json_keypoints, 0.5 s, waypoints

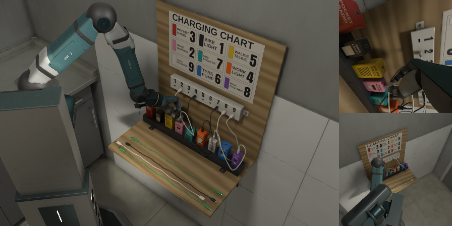R 138 -530 979, -35 -47 -81, 69 -71 12, 0, tips 13 36 124, 16 57 126, 7 45 62. Base. Camera -932 -349 1989, 73 -9 -67, -13 -99 0
{"arm": {"points": [179.7, -473.7, 1076.4, 130.8, -522.8, 977.9, 145.0, -537.4, 980.3], "thumb": [13.3, 35.7, 123.9], "index": [15.9, 57.3, 126.1], "middle": [6.7, 45.1, 62.3]}, "base": [0.0, 0.0, 0.000]}

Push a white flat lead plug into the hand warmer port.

{"arm": {"points": [179.8, -474.0, 1085.8, 130.9, -523.2, 987.4, 144.8, -537.5, 989.7], "thumb": [16.4, 51.0, 118.8], "index": [18.8, 40.4, 119.8], "middle": [6.7, 45.2, 62.2]}, "base": [0.2, 0.0, 0.000]}
